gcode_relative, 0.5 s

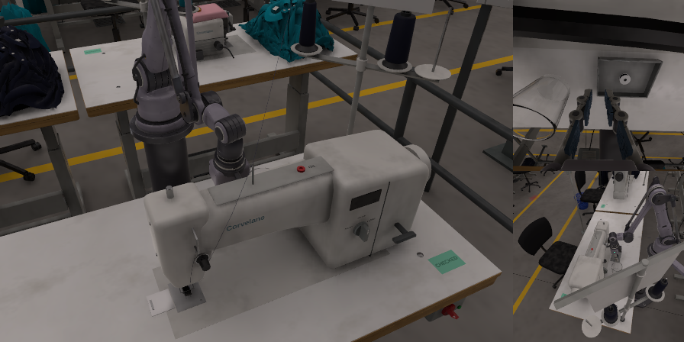R 259 -158 56, -11 11 -99, -70 -72 -1, 22. Camera 573 -825 741, -27 74 -62, 94 35 1

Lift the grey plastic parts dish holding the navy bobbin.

G91 G1 X3.2 Y-1.3 Z-28.9 A0.2 B0.5 C-1.0 S22.0
